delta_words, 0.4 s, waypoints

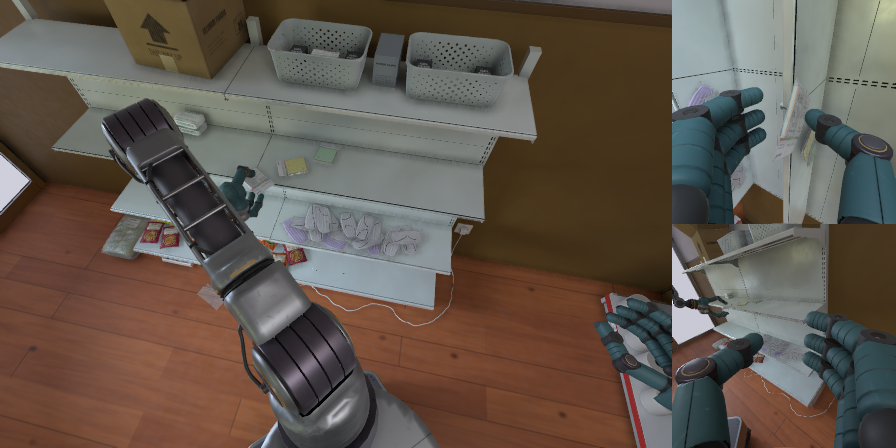R 696 836 268, -48 7 87, 87 17 46, 65, tips 0 -48 232, 37 45 234, 0 45 234, -37 45 234. L -336 1027 870, 18 47 86, 10 -88 46, 64, tips 0 49 232, 37 -44 234, 0 -44 234, -37 -44 234. Camera 1024, 0 83 56, 100 0 0

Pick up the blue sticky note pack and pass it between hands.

R right 0 tipaway 0 open 1t500500500i500501500m500501500r500501500 L right 1 up 5 tipaway 0 close 13t500494500i500508500m500508500r500508500
